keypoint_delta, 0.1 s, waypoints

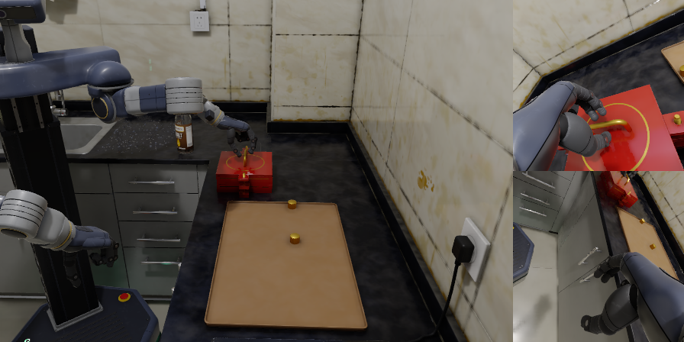R -350 593 707, 0 100 0, 54 0 84, 63, tips 15 8 124, 24 85 125, 7 85 125, -10 40 66, -21 39 60. L -37 576 1298, 25 96 -11, -94 22 -26, 25, tips 15 -27 124, 24 -67 126, 6 -66 125, -10 -40 66, -22 -39 59. Base. Camera 684, 0 45 89, 100 0 0

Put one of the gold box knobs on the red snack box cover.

R500500501501500498501501498t500500500i500499500m500500500l501500499 L499484500502500499502499499t500500500i500500500m500500500r500500500l501500499 B500500500
